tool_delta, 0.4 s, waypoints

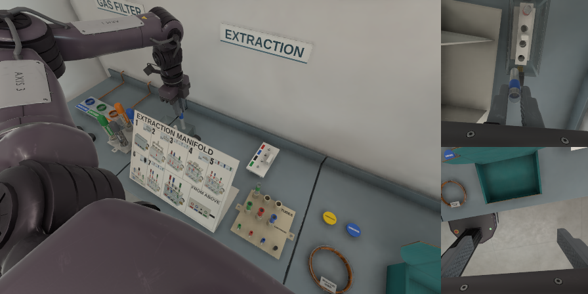R 567 249 -120, 0 100 0, 81 0 -59, 110. L -151 483 547, 0 100 0, 45 0 89, 15. Base. Head 36 52. Camera 727, 0 79 61, 100 0 0

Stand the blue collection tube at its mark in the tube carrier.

R500500500 L582516515500501499496 E500500
